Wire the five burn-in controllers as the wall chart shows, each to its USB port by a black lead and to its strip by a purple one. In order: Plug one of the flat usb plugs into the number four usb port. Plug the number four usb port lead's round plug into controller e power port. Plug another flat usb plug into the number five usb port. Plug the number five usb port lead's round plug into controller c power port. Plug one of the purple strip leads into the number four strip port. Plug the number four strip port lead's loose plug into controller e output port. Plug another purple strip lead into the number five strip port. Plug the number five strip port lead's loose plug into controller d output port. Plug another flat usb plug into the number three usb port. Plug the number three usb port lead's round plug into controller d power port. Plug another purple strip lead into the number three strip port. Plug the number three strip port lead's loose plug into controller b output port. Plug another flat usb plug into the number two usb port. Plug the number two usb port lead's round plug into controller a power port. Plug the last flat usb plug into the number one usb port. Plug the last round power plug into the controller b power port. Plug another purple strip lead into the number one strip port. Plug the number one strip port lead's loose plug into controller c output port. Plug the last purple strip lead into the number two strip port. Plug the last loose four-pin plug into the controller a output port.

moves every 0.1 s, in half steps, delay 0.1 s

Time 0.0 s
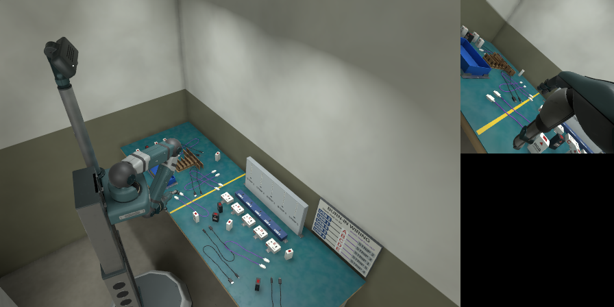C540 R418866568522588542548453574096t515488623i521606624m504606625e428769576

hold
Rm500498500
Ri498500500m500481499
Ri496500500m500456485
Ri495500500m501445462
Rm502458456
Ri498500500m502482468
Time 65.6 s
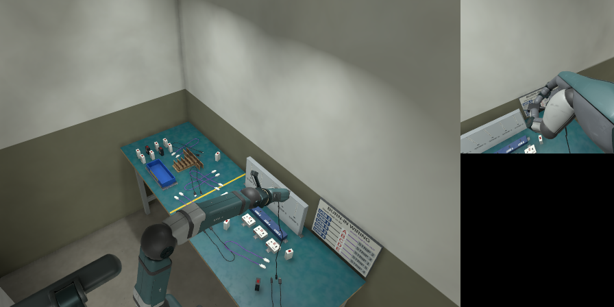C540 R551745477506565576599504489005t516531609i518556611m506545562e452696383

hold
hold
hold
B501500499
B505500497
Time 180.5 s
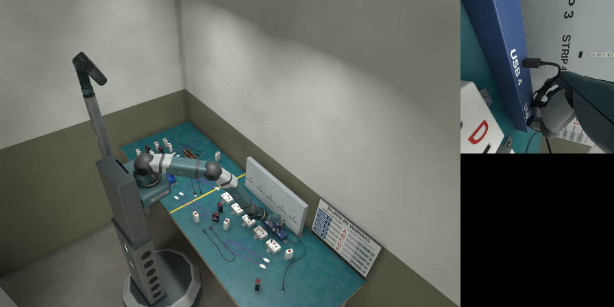C540 R579896540547571448579494561011t517529606i519566607m506543570e481786550

Rt500496500i498503500m500500505
Ri500499500m500501504
Rt500501500
hold
R498496502m499500500
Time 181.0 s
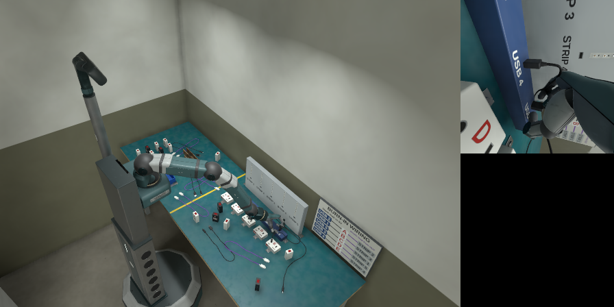C540 R579895540547571448579494562019t517523606i517570607m506544577e481786550

R493490507
R490482513500498500500m500500499
R485478516m500500498
R485478516500498500500
R485482516500498500500
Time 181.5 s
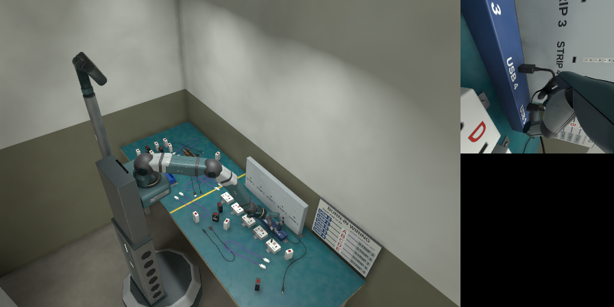C540 R576892543547571448578493563018t517524606i517570607m506544575e481780551

R492480511500498500500
R497474506
R498462500
R500440500
R500418500
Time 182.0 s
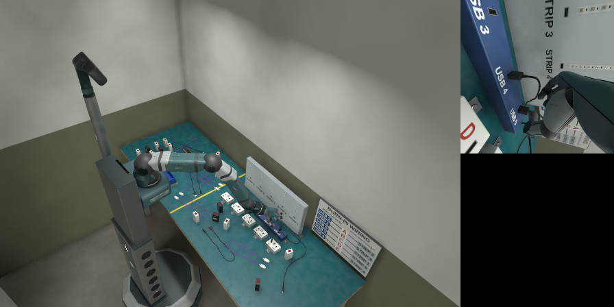C540 R575884544548571449577493563018t517524606i517570607m506544575e480770552

R500402500
R498396502500500502500
R494398509497496504500
R488404524495492507500
R479414539494488513500
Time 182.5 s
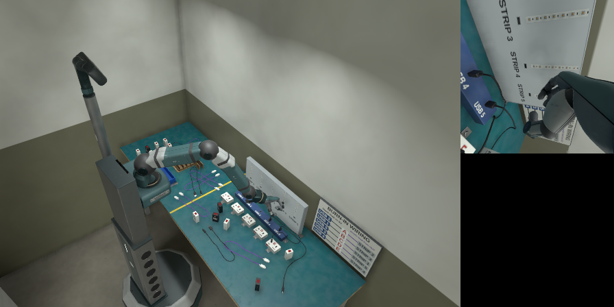C540 R574858546548571449576495565018t517524606i517570607m506544575e474747554

R469424554491484517500
R461438566489480520500
R456454572486478522500
R453468573486476522500
R453478573486474522500
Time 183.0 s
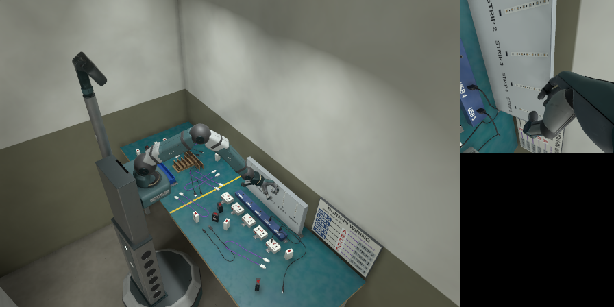C540 R564842562545574450563513576018t517524606i517570607m506544575e465730561

R455484574486474522500
R458490572486474522500
R460494570486474522500
R462502569486474522500
R460514568486472522500
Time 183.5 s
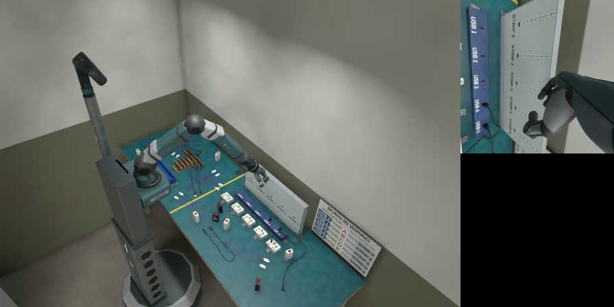C540 R553838580543576450539534586018t517524606i517570607m506544575e460726569

R461524566487472520500
R461530564487472520500
R461528563487472520500
R459520562487472520500
R459508562487472518500
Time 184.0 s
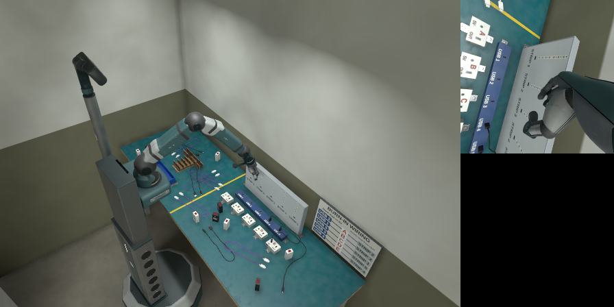C540 R544844595542577451512548587018t517524606i517570607m506544575e460728576

R458498558487472518500
R454492555487472518500
R451490553487472518500
R449488550487472518500
R448488546487472518500
